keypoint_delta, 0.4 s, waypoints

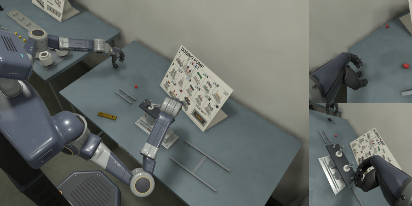R 68 1021 714, 0 100 1, 21 -1 98, 22, tips 15 25 124, 24 65 125, 6 60 126, -10 43 56, -22 42 51. L -231 1138 1186, 0 100 0, -53 0 -85, 44, tips 15 -17 124, 24 -76 125, 6 -76 125, -10 -40 66, -21 -39 60. Base. Camera 2123, 0 79 61, 100 0 0

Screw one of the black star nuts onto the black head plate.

R500521502503499513497500484t500511498i499494498m500494497r500500500l500500500 L500500499502500505498499497t500500500i500500500m500500500r500500500l500500500 B500500500
